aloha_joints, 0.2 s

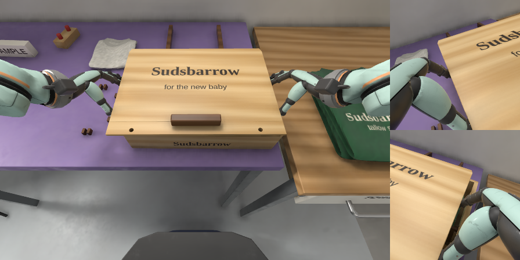R joints 58 90 -41 136 78 -56 104, 476 -181 113, 3 53 -85, 100 -6 0, 81, tips 8 -10 103, 14 90 104, 3 112 99. L joints 59 89 -42 136 77 -56 105, 477 177 112, 3 -54 -84, -100 -6 0, 81, tips 9 11 103, 15 -89 104, 3 -113 99. Torso joints 160. Base. Head 0 45. Camera 197 0 436, 52 0 -86, 0 -100 0
[1.028, 1.558, -0.740, 2.379, 1.343, -0.984, 1.831, 1.00, 0.009, 0.011, 0.103, 0.015, -0.089, 0.104, 0.003, -0.113, 0.099, 1.013, 1.568, -0.720, 2.378, 1.359, -0.984, 1.813, 1.00, 0.008, -0.010, 0.103, 0.014, 0.090, 0.104, 0.003, 0.112, 0.099, 0.160, 0.000, 0.000, 0.000, 0.000, 0.785]

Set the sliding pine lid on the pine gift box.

[1.035, 1.545, -0.744, 2.377, 1.341, -0.996, 1.834, 1.00, 0.013, 0.010, 0.103, 0.018, -0.089, 0.104, 0.003, -0.113, 0.099, 1.018, 1.557, -0.724, 2.376, 1.356, -0.994, 1.816, 1.00, 0.013, -0.010, 0.103, 0.018, 0.089, 0.104, 0.003, 0.111, 0.099, 0.160, -0.053, -0.003, 0.002, 0.001, 0.785]
